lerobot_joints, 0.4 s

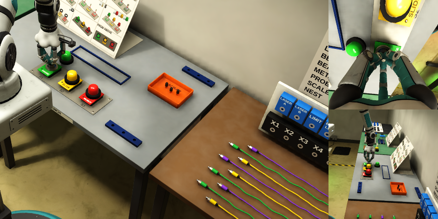R joints -35 55 103 0 23 -106, 476 288 62, 0 0 -100, -78 63 0, 6, tips 0 -11 146, 11 -4 146, 7 9 146, -6 8 146, -10 -3 146. Torso joints 881. Base. Camera -356 -773 1214, 59 36 -72, 63 -77 13
{"j1.pos": -34.6, "j2.pos": 54.5, "j3.pos": 102.5, "j4.pos": 0.0, "j5.pos": 22.9, "j6.pos": -106.5, "grip.pos": 4, "thumb_x.pos": 0.0, "thumb_y.pos": -11.0, "thumb_z.pos": 145.6, "index_x.pos": 11.1, "index_y.pos": -3.7, "index_z.pos": 146.3, "middle_x.pos": 6.9, "middle_y.pos": 9.1, "middle_z.pos": 145.7, "ring_x.pos": -6.1, "ring_y.pos": 8.4, "ring_z.pos": 146.5, "little_x.pos": -9.6, "little_y.pos": -3.2, "little_z.pos": 146.0, "t1.pos": 881.5, "forward.pos": 0.0, "left.pos": 0.0, "turn_left.pos": 0.0}

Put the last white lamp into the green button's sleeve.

{"j1.pos": -34.6, "j2.pos": 55.5, "j3.pos": 101.9, "j4.pos": 0.0, "j5.pos": 22.6, "j6.pos": -106.5, "grip.pos": 5, "thumb_x.pos": 0.0, "thumb_y.pos": -12.2, "thumb_z.pos": 145.7, "index_x.pos": 12.3, "index_y.pos": -3.7, "index_z.pos": 146.4, "middle_x.pos": 7.0, "middle_y.pos": 10.3, "middle_z.pos": 145.8, "ring_x.pos": -6.2, "ring_y.pos": 8.5, "ring_z.pos": 146.6, "little_x.pos": -10.9, "little_y.pos": -3.2, "little_z.pos": 146.1, "t1.pos": 881.5, "forward.pos": 0.0, "left.pos": 0.0, "turn_left.pos": 0.0}
